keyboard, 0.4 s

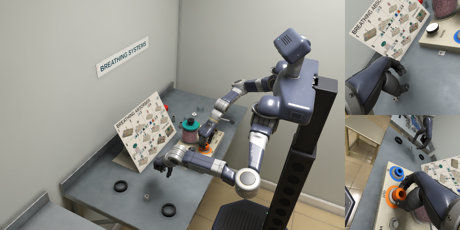R 221 1023 1227, -2 100 1, -72 -1 -69, 31, tips 14 22 124, 23 68 125, 5 69 125, -10 43 56, -22 42 51. L -5 1000 981, 0 100 0, 55 0 -83, 29, tips 15 -25 124, 23 -69 125, 6 -69 125, -10 -40 66, -21 -39 60. Base. Camera 1928, 2 56 83, 100 -3 0

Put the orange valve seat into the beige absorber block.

R> f7 w1 x15
